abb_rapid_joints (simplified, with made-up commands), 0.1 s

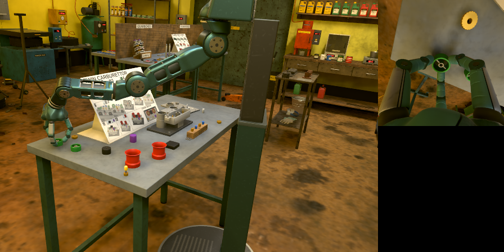R joints -27 55 39 -28 -64 -134, 649 240 26, 0 -1 -100, -97 23 0, 35, tips 0 -26 152, 22 13 152, -22 13 153. Torso joints 690. Base. Camera -100 1228 545, 19 -92 -35, -97 -22 7
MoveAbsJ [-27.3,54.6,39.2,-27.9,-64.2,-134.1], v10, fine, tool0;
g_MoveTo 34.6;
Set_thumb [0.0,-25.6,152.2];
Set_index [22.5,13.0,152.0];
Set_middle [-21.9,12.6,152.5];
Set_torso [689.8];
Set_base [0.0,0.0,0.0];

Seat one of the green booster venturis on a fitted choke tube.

MoveAbsJ [-27.3,54.6,39.0,-27.9,-63.9,-133.9], v150, fine, tool0;
g_MoveTo 20.0;
Set_thumb [0.0,-14.6,148.2];
Set_index [9.2,5.4,146.3];
Set_middle [-7.9,4.9,146.2];
Set_torso [712.1];
